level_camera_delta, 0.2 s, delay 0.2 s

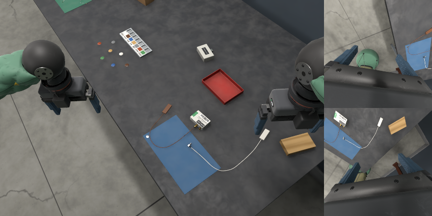R 229 541 275, 0 100 0, 100 0 0, 110. L -301 623 403, 0 100 0, 100 0 0, 110. Camera 802, -7 84 53, 100 9 0

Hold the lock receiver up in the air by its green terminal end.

R488511512500495500491 L518505496506507506482
